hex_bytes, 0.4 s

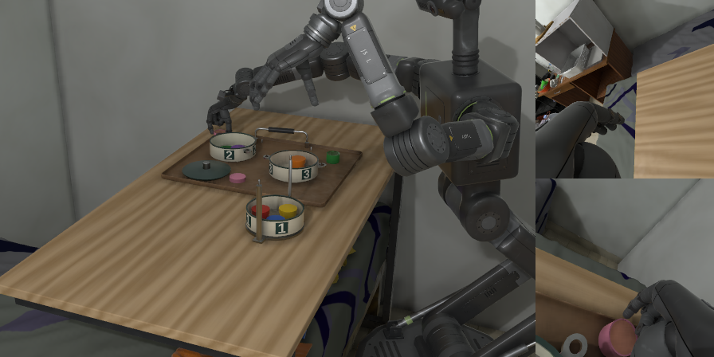R -160 804 2183, 0 100 0, -80 0 60, 36, tips 16 11 125, 15 82 125, 7 44 75, -10 40 66, -21 39 60. L 38 408 1292, 0 100 0, 100 0 8, 96, tips 15 12 123, 21 -106 124, 4 -106 125, -13 -107 122, -28 -104 102. Base. Camera 832, 0 41 91, 100 -1 0

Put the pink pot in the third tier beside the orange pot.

800800800800800800E847F28B47FA801745803800800800800800800800800800800800800800800800000800800800800800800800800800800800800800800800800800800
